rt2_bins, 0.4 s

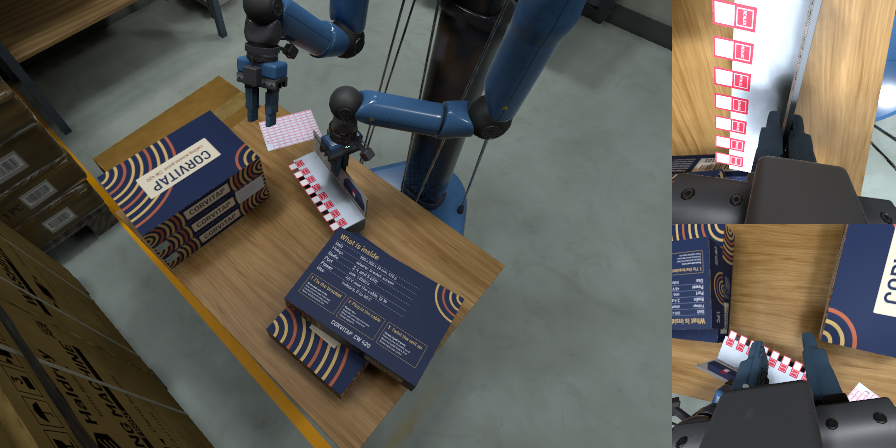R 450 -148 1006, 40 24 -88, 33 -94 -10, 36. L 315 -46 789, 10 -2 -100, -96 25 -10, 9. Base. Camera 807 444 1694, -35 -36 -86, -70 71 -1

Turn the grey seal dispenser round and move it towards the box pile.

0 128 128 128 128 128 128 157 128 128 123 128 128 125 255 128 128 128
